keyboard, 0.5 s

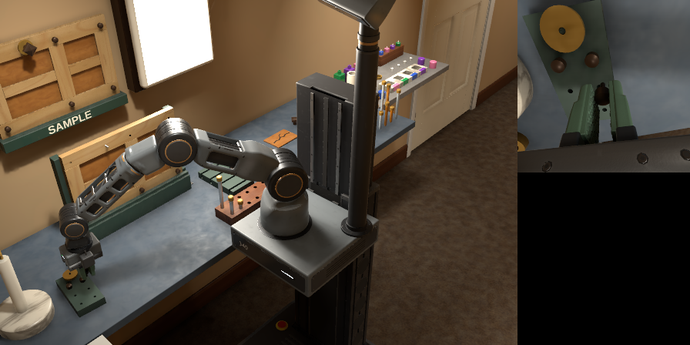R -532 1066 1134, -7 99 7, 78 1 63, 14. Base. Camera 1964, -3 56 83, 100 5 0

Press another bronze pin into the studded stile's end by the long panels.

> a6 r52 w52 i15 q1 j13 x14
